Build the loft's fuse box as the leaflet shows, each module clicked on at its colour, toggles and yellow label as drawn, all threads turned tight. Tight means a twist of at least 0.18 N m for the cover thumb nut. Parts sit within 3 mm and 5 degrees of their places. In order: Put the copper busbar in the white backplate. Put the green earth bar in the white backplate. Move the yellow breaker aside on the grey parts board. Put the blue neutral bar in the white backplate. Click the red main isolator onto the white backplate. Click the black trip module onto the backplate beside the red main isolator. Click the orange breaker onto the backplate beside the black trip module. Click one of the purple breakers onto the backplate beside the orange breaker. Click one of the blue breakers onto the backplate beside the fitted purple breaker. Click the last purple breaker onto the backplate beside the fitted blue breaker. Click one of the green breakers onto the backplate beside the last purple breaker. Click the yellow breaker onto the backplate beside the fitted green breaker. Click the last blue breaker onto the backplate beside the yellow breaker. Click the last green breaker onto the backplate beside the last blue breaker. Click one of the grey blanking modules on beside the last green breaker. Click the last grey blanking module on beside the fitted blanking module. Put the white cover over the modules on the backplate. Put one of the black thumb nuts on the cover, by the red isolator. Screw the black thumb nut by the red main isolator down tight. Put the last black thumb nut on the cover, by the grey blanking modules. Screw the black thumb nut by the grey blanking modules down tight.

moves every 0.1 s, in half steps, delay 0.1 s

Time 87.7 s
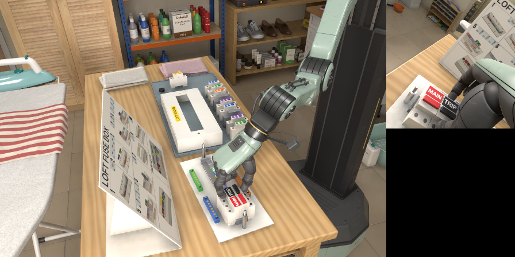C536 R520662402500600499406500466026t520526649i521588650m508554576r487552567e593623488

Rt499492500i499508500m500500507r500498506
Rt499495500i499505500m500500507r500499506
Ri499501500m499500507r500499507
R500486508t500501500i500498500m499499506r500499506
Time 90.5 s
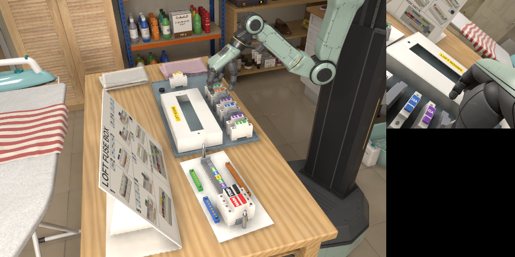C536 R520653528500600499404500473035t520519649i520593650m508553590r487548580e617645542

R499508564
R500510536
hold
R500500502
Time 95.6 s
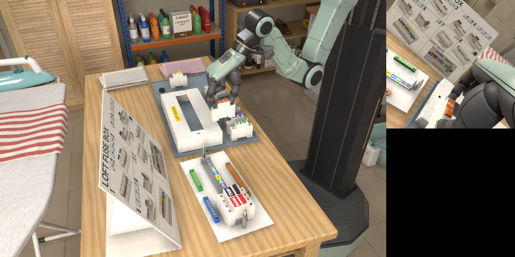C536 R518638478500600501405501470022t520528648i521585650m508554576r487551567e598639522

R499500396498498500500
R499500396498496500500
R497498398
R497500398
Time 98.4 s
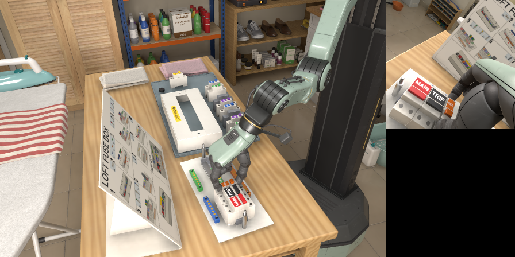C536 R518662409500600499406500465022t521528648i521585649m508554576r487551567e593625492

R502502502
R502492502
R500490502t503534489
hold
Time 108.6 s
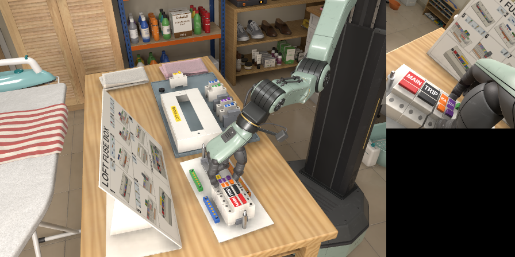C536 R516663413500600499406500467022t520528648i520585650m508554576r487552567e593627495

R502492502
Rt504532490i505468490
Rt504531491i505469491
Rt503523494i504477494
R500496500t501508499i501492499
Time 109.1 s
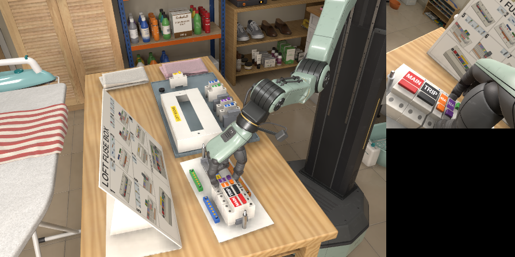C536 R516663414500600500406500467022t520528648i520585650m508554576r487552567e593627495

R500498500t500499500i500500499
Ri500501500
hold
Rt500500499i500501500
Rt500498500i499502500
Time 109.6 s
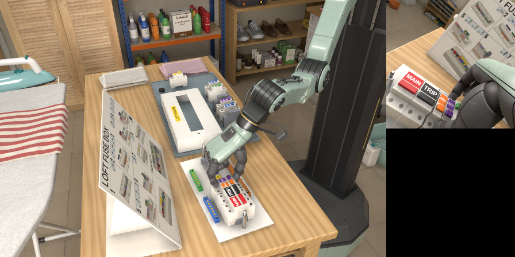C536 R516663413500600500406500467026t520526649i520587650m508554576r487552567e593627495

Rt500493500i499506500m500499504r500498503
Rt500492500i500507500m500499507r500497507
Rt500495500i500504500m500500507r500497508
Rm500500507r500498507
R500498502i500499500m500500507r500499505
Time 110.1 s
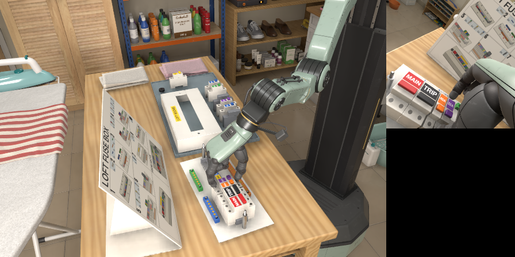C536 R516663413500600500406500467036t519519648i519594650m508553582r487549574e593627495

R501478512r500500504
R501456528
R499454558m500500501
R498466586m500500501
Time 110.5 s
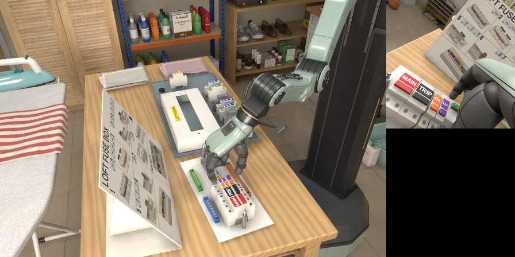C536 R516658416500600499406500467036t520519649i519593650m508553589r487548579e593628496

R497482602
R497492606502502498500
R497500608
R499502606502502500500
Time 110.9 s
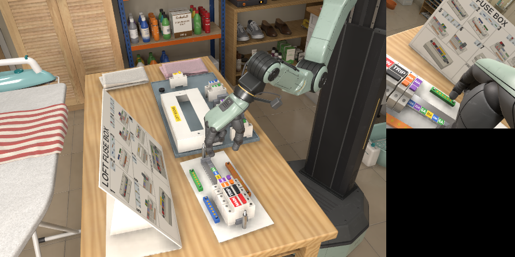C536 R516653437500600499405499468035t520519649i519593650m508553589r487548580e596634507

R499502606502502500500
R497502606
R497502606502502498500
R497502606
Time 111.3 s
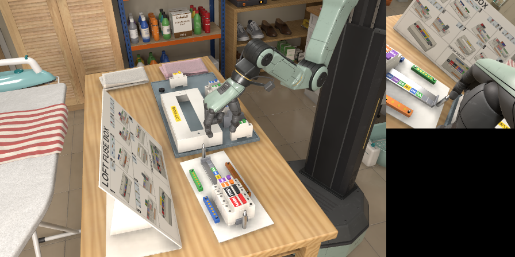C536 R516653457499600499405499469035t520519649i519593650m508553589r487548580e601640520

R497502606
R499502606502502500500
R499500606
R499500604
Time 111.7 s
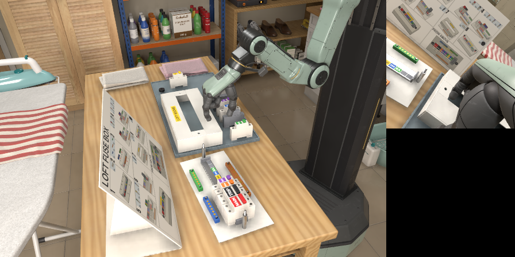C536 R515653483500600499405500470035t520519649i519593650m508553589r487548580e606643531

R497500604502502500500
R497502604
R499502604
R499500604502502500500
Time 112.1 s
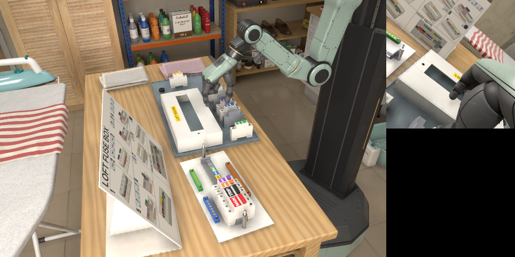C536 R515653507500600499404500471035t520519649i519593650m508553589r487548580e611644538

R497500602
R497500604502502498500
R499500604
R499500604502502500500
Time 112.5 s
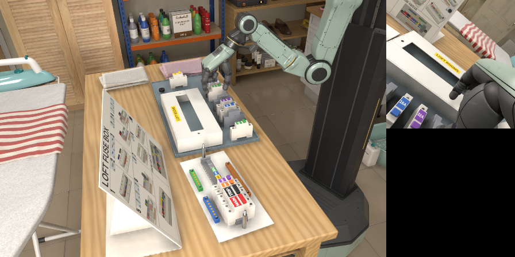C536 R515653530500600499404500471035t520519649i519593650m508553589r487548580e613645542

R499500602
R498502596502502500500
R497506576
R498508552500502500500
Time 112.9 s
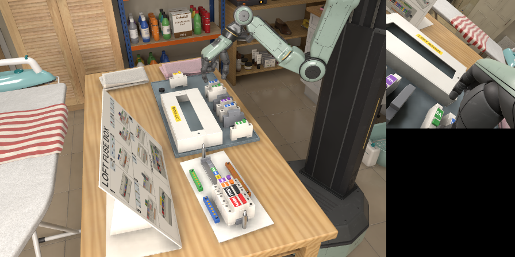C536 R515653552500600499404500472035t520519649i519593650m508553589r487548580e611644547

R499506524
hold
hold
hold
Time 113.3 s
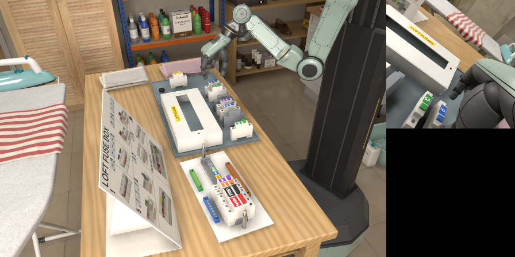C536 R515654559500600499404500473035t520519649i519593650m508553589r487548580e610644549

R500520500502502500500
R500538502
R500540500
R500530500
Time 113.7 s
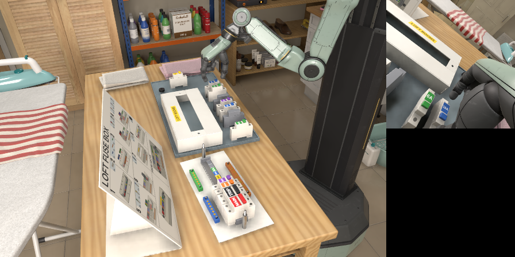C536 R515659559500600500403500474035t520519649i519593650m508553589r487548580e613645548

R500516500
hold
R500500500
Rt500502500i500498500
Rt500505500i500494500
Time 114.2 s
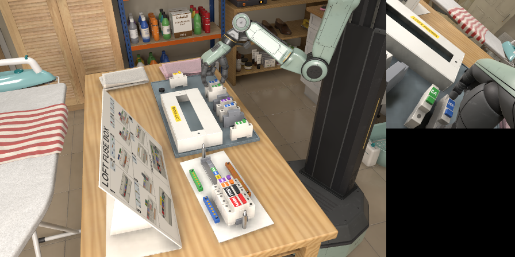C536 R515663559500600500403500474035t520519649i519593650m508553589r487548580e615645547

Rt500508500i501491500
Rt500511500i500494500
Rt500504500i501494500
Rt500503499i500494499
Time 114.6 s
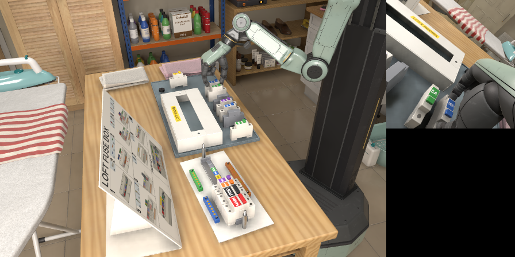C536 R515663559500600500403500474025t520525649i520586650m508553589r487548580e615645547

Rt501516496i503479495m500500497r500500497
Rt503530491i505468489m500499496r500500496
Rt503535489i506466488
Rt503536489i506465488m500500496r500500497
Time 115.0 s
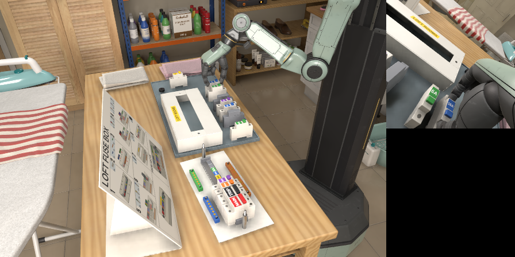C536 R515663559500600500403500474023t520526648i520584650m508553588r487549578e615645547

Rm500500496r500500497
Ri504465487m500500496r500500497
Rt505535489i502466487m500500496r500500497
R500494500t506532490i501469489m500500496r500501497
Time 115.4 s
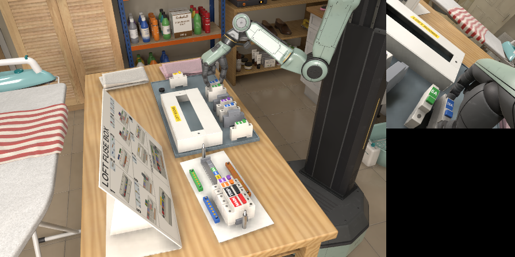C536 R515663559500600500403500474022t518527648i524583650m508552582r487549573e615645547

R500472500t506531491i502470490m500500496r500501497
R500444498t505530492i505471491m500501497r500501497
R500418494i505472491m500501498
R499404488m500501498r500501498
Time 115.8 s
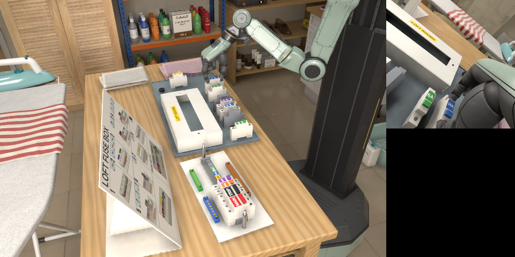C536 R515657559500600500403500474022t520526648i520583650m508552577r487550570e612644548

R500412460500500498500t503529492m500501499r500502499
R501428430
R500452410500498498500i503473492
R499472398
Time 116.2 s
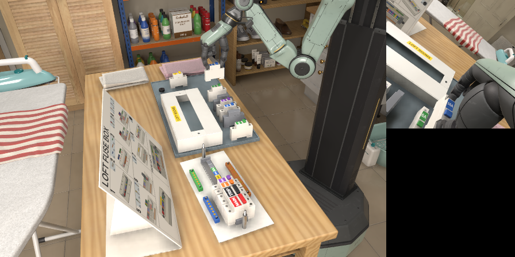C536 R514638551500600500403500474023t521526648i521583650m508554576r487551568e601642549

R501484394
R501492396498496500500
R499498396
R499500394t502528493i504473492
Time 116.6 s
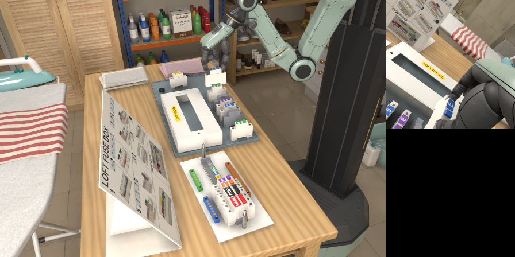C536 R514634528500600501404500473023t521527648i520583650m508554576r487552568e598641542

R501498394500498500500
R501500394
R499500394498498500500
R499498396498496500500
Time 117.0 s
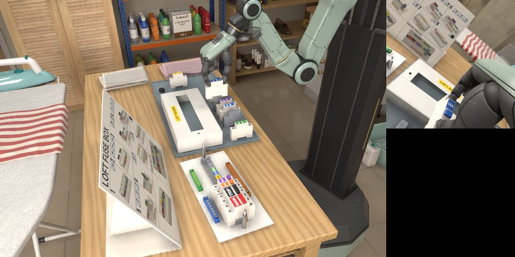C536 R514634505501600501404501472023t521526649i520583650m508554576r487552568e596640533

R499498396t502527492i504474492
R499500396498498502500
R501500394498498502500
R501498394t502529492i505472491
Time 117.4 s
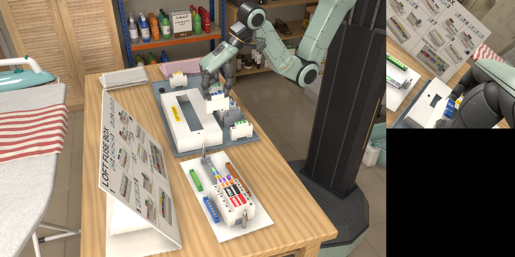C536 R514634481501600501405501470023t521527649i520584650m508554576r487552568e594638523

R499498396498498500500t502531491i505470490
R499500396498496500500
R499500396
R499502396
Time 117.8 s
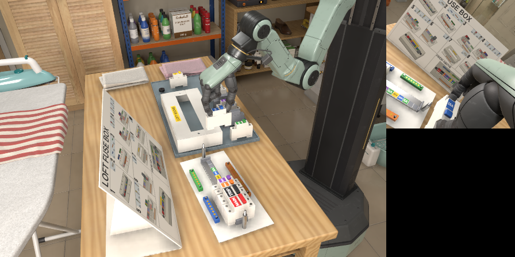C536 R513634461501600501405501469023t521527648i520583650m508554576r487552568e591634512

R499506396498498502500
R499514396
R500530404498498500500t502530492i505471491
R502548414498498500500
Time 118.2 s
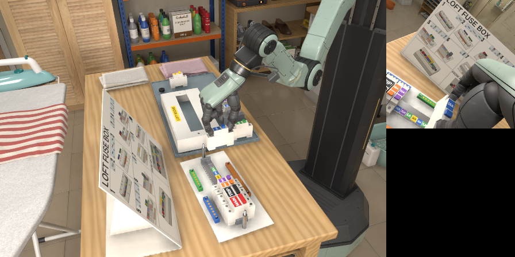C536 R513636435500600501406501467023t520527648i520583650m508554576r487552568e589628500

R501570438
R502582462498498502500t502528492i504472491
R503576482
R500556494
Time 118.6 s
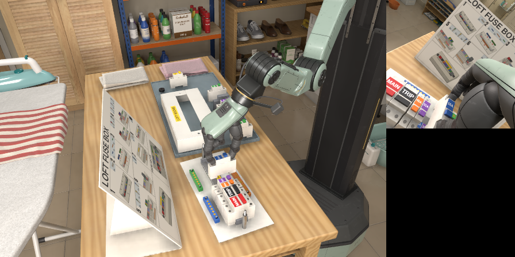C536 R514650420501600501406501466023t520527649i520583650m508554576r487552568e590626495

R500530502
hold
R498500502
hold
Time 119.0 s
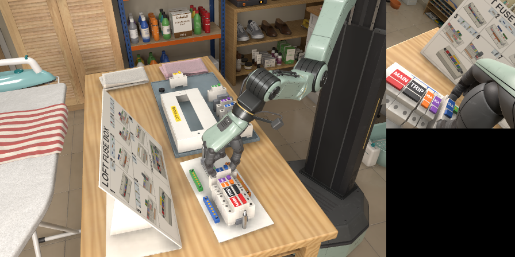C536 R514658419500600500406500466023t520527649i520583650m508554576r487552568e592628497

R500500500
R502500496
R504502492500500502500
R504508492
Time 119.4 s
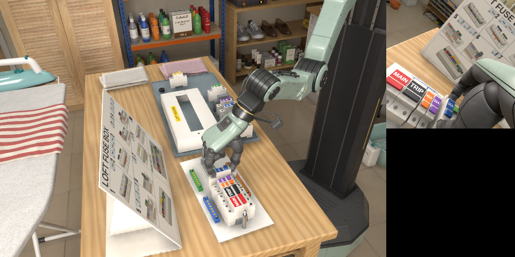C536 R514658419500600500406500466023t520527649i520583650m508554576r487552568e592628497

R502514496
R502516498
R500516498
R500518500
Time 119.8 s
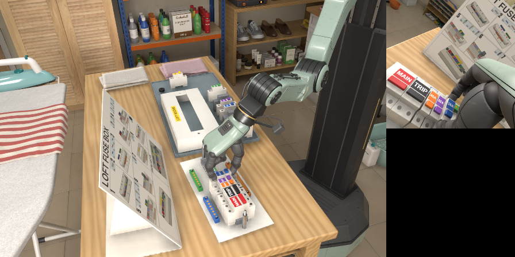C536 R514661417499600500406499466023t520527648i520583650m508554576r487552568e593628497

R502520502
R502522502
R502522502t502529492i505471491
R502522502
